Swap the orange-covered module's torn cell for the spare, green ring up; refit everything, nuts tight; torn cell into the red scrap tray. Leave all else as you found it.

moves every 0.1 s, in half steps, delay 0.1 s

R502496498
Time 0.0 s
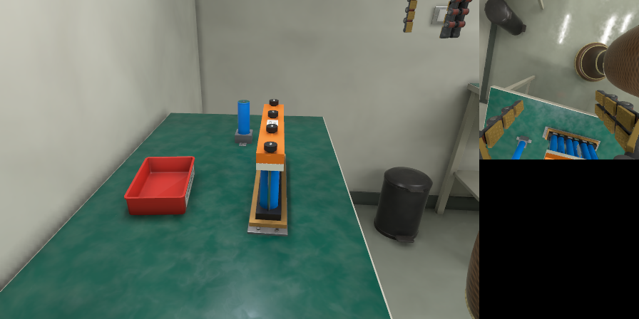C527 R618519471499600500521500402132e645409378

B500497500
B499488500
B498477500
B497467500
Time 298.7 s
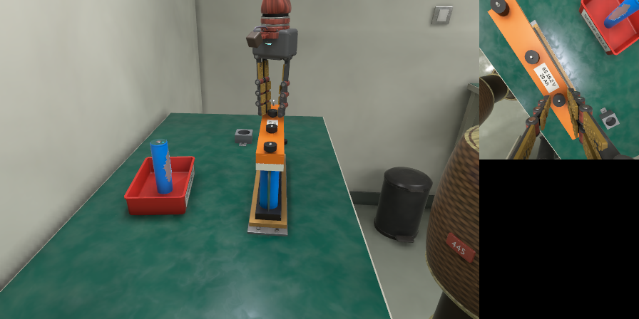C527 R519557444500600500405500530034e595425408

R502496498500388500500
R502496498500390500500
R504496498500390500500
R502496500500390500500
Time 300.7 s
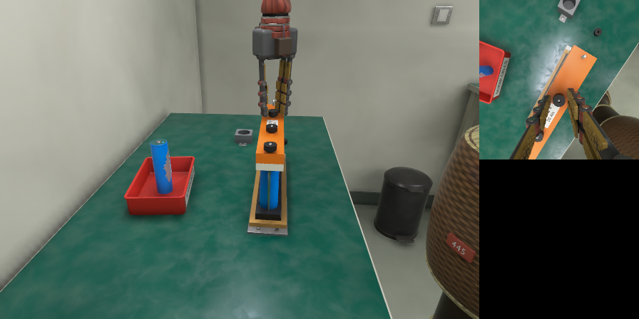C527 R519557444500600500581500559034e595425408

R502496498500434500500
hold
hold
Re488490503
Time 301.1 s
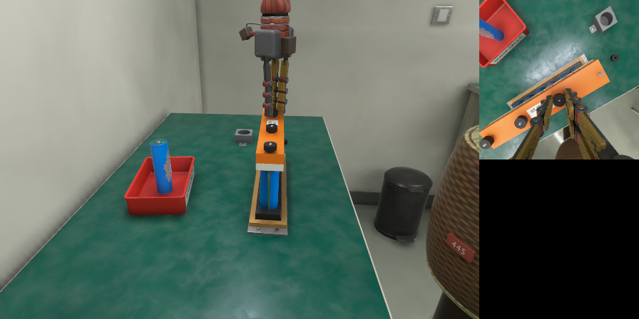C527 R519556444500600500561500580023e595425408

hold
R504496498500500500500
hold
hold
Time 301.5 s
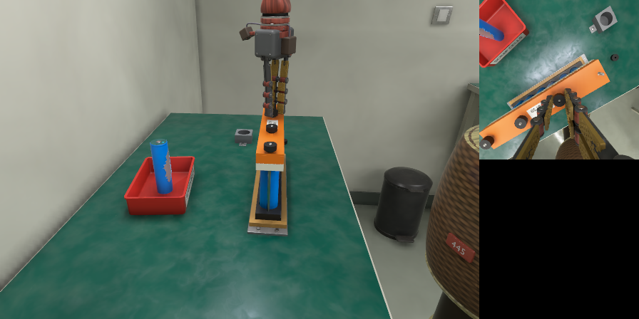C527 R519557444500600500561500579023e595424408

R504496498500546500500
R504498498502592500500
R504496498502610500500
R504496498502612500500
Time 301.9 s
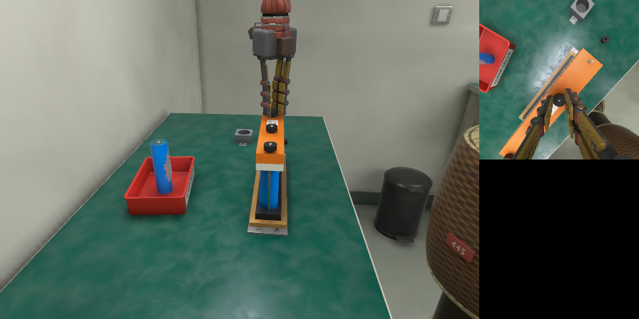C527 R519557444500600500596500526023e595424408

R504496498502612500500
R504498498502610500500
R504498498500610500500
R502498498500610500500
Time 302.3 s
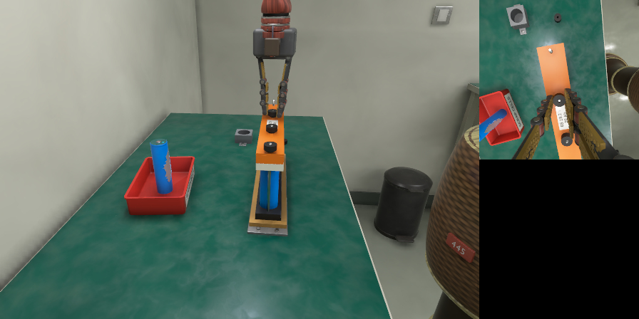C527 R519557444500600500589500455023e595424408

R502498498500612500500
R502496498500612500500
R502496498502612500500
R502498498502610500500
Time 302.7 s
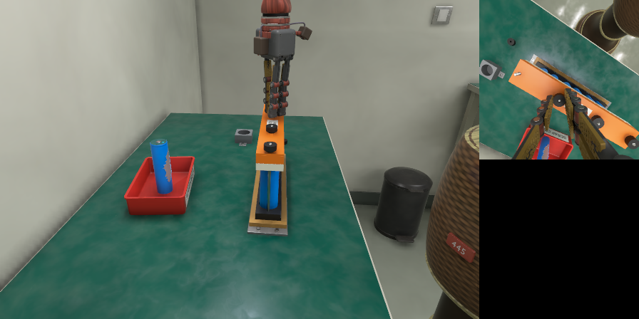C527 R519557444500600500526500404023e595424408

R502498498502610500500
R502498498502612500500
R502498498502612500500
R502496498502610500500
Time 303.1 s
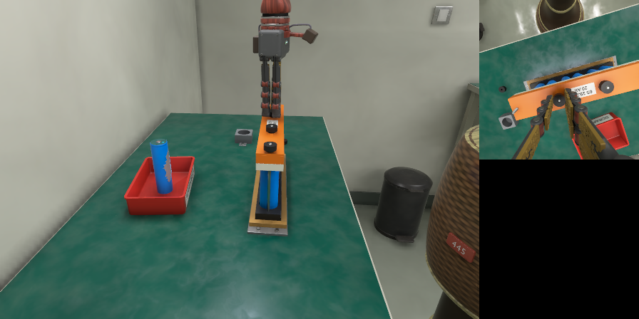C527 R519557444500600499438500422023e595425408

R502496498502610500500
R502498498502612500500
R502498498504612500500
R502498498502610500500
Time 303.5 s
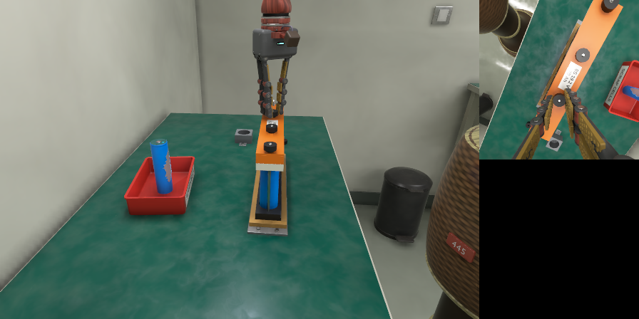C527 R519557444500600500400500494023e595424408

R502496498502610500500
R502496500502612500500
R502496500502612500500
R502496500500612500500
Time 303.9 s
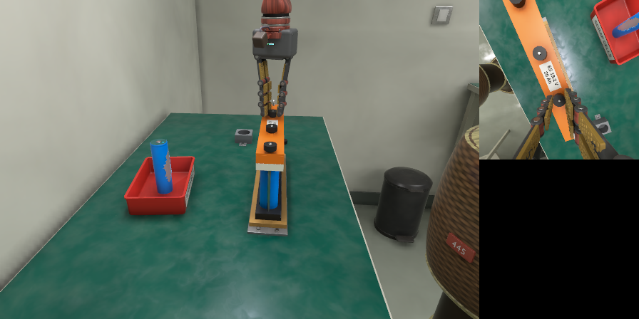C527 R519557444500600500422500562023e595425408

R502496500500612500500
R502496500502610500500
R502496500502610500500
R504496500502604500511
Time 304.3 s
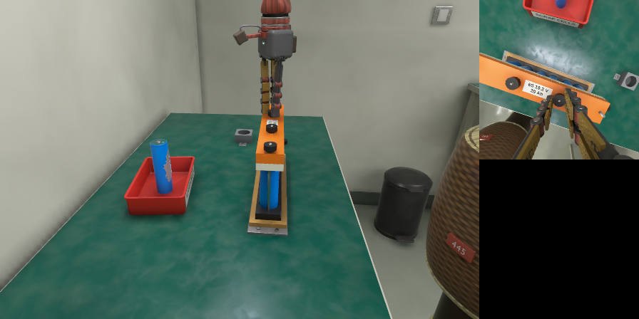C527 R519557444500600500503500600023e595425408

R504496500502566500500
hold
hold
hold
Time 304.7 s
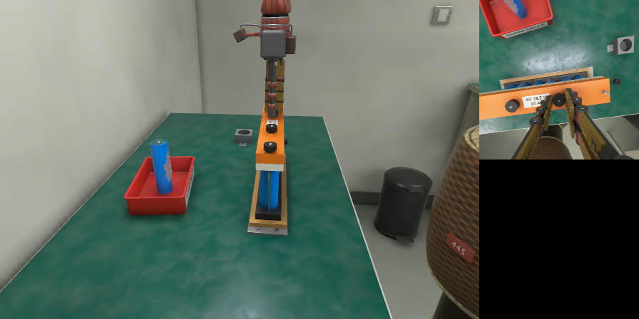C527 R519557445500600500523500597034e595425408

R502498496
hold
hold
hold
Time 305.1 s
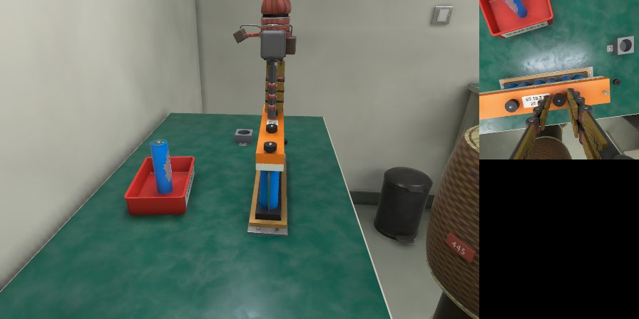C527 R519557444500600500522500598034e595425408

R502496498500454500500
R502496498500408500500
R502496498498390500500
R504496498498390500500
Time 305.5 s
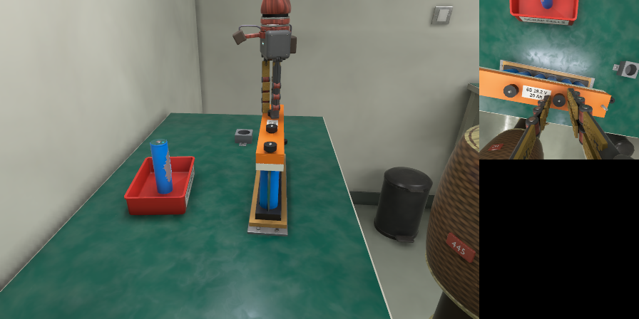C527 R519557444500600500459500591034e595425408

R504496500500390500500
R502496500500388500500
R502496498498388500500
R502496498498390500500
